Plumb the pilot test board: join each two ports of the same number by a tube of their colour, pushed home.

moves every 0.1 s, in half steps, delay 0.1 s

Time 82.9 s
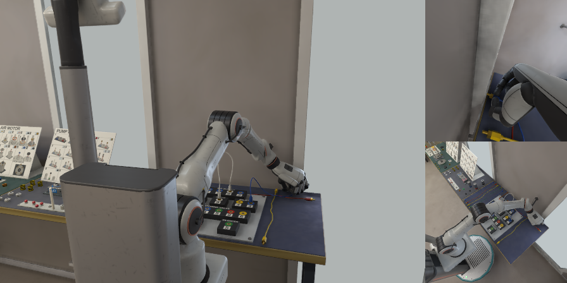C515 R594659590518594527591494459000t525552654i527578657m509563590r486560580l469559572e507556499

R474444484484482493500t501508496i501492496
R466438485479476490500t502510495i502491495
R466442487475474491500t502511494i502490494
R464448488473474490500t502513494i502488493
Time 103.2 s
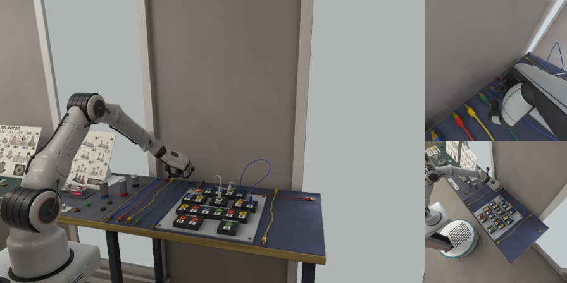C515 R455649621502595532600495508011t524544654i525590657m509562605r486557594l470555585e391541508

R500498500502500500500
hold
R500498498
R500500498
R500506508
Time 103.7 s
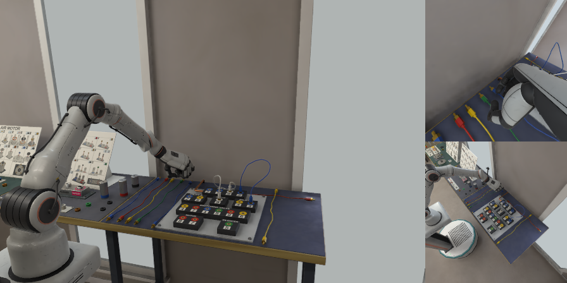C515 R455649622502594533600495508011t524544654i525590657m509562605r486557594l470555585e391541508

R501516520500498500500
R501524529
R501530531500498500500
R500528527
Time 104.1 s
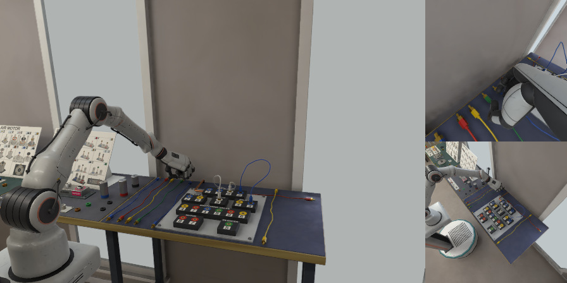C515 R455652626502594533599495509011t524544654i525590657m509562605r486557594l470555585e392545511

R500526518
R498522509502498500500
R499516504
R500506500
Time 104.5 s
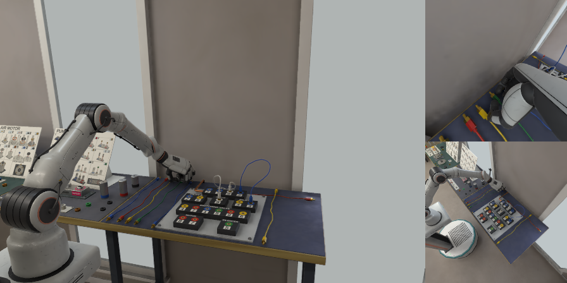C515 R455659630501595533599495511011t524544654i525590657m509562605r486557594l470555585e393550516

hold
hold
hold
Rt500505500i500495500
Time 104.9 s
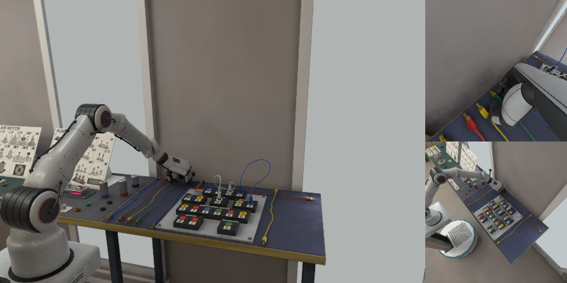C515 R455660631501594533599495511011t524543654i525590657m509562605r486557594l470555585e393551516

hold
Ri500495500
Rt500502500i501495500
Rt500502500i501495500
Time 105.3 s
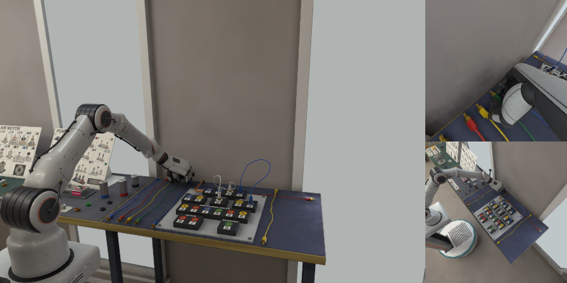C515 R455660631501594533599495511005t524548654i525586657m509562605r486557594l470555585e393551516

Rt500502500i501495500
Rt500498500i500499499
Rt500502499i500496498m500500499r500501499l500500499
Rt501504499i501495498m500500497r500501498l500500498
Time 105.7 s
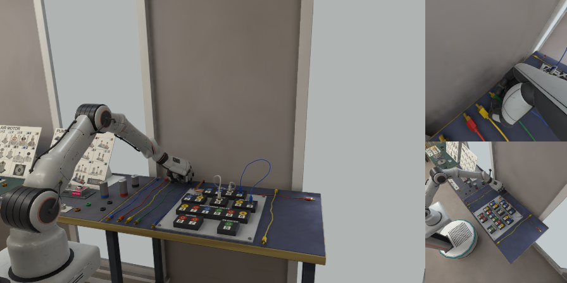C515 R455660631501594533599495511002t524549655i526582657m509562606r486557594l470555585e393551516

Rr500501497
Rm500500498l501501498
Rt500504498i500496498m500500498r500500498
Rt500505498i500495498l500501498
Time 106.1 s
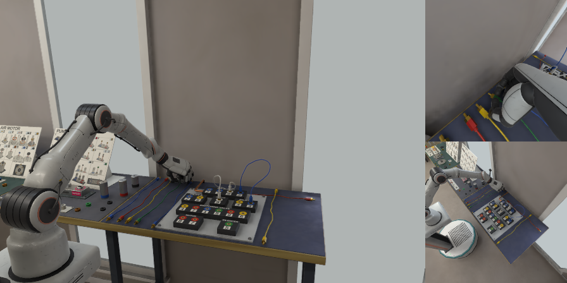C515 R455660631501594533599495511000t525550654i527580657m509562603r486558591l470556583e393551516

R501492494t500505498i500494497m500500498r500500498
R501478485498500499500t501505498i501494497
R499462471493500497500t501506498i501494497m500500498r500500498l501500499
R499452453486498495500t501507498l501500498
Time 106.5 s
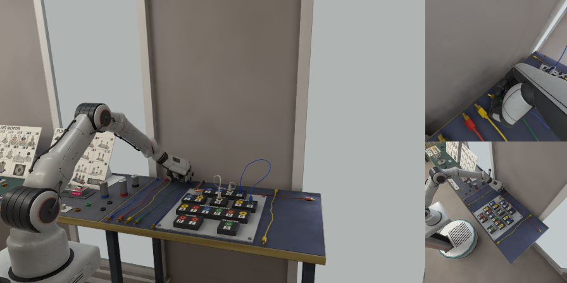C515 R455658629502595532599495511000t524551654i526579656m509562600r486558589l469557581e393549515

R499450433480498494500t501508497i501493497m500500498r500501498
R497448418474498494500i501492497m500500498
R497448408470498493500t502509496i502491496m500500498r499501498l500500499
R498452406467498491500t502510496i502490495m500500498r499501498l500501498
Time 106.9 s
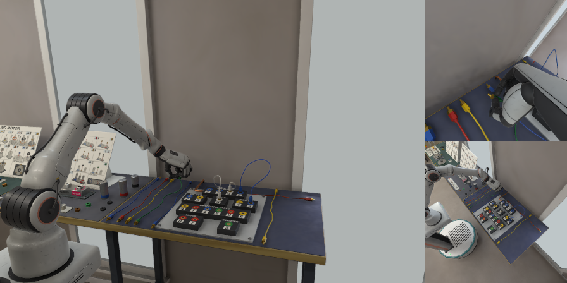C515 R455648616505598520599492513000t524551654i526578657m509562598r486558587l470557579e390539507

R498454406467498491500t501511495m500500498r499501498
R500454405467498491500i502489494m500501498r500501498
R502454405470498493500
R504454404470498493500t502512494i502488493m500500498r500501498l501500498
